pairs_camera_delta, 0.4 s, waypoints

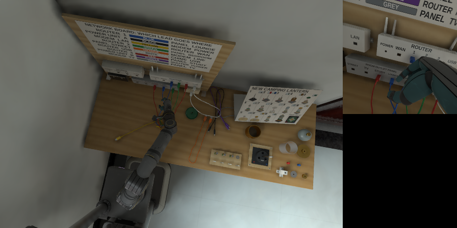R -60 -64 1186, -47 -16 87, 39 -92 5, 14, tips 13 21 104, 13 58 105, 6 36 62. Base. Camera 1356, 1 -19 -98

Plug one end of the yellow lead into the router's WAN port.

position x=-35 y=+59 z=+10 rotation rx=-5.2 ry=-5.1 rz=-28.5 thumb thumb_x=+0 thumb_y=+0 thumb_z=+0 index index_x=+0 index_y=+1 index_z=+0 middle middle_x=+0 middle_y=+0 middle_z=+0
